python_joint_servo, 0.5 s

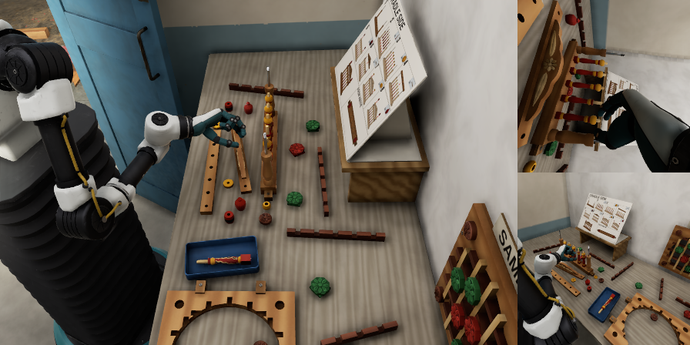R joints -27 16 115 -58 -53 21, 319 -432 167, 11 -86 -50, 98 1 21, 23, tips 15 28 124, 24 65 125, 6 66 125, -10 40 66, -22 39 60. Torso joints 448. Base. Camera -468 -951 1024, 59 35 -73, 44 -89 -6
arm.servo_j([-0.475, 0.287, 2.004, -1.014, -0.922, 0.359])
arm.gripper.move(0.023)
arm.move_thumb(0.015, 0.028, 0.124)
arm.move_index(0.024, 0.065, 0.125)
arm.move_middle(0.006, 0.066, 0.125)
arm.move_ring(-0.010, 0.040, 0.066)
arm.move_little(-0.022, 0.039, 0.060)
torso.move(0.448)
base.move(0.000, 0.000, 0.000)

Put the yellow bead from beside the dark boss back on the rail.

arm.servo_j([-0.474, 0.294, 1.999, -1.010, -0.922, 0.364])
arm.move_thumb(0.015, 0.027, 0.124)
base.move(0.076, 0.086, -0.248)
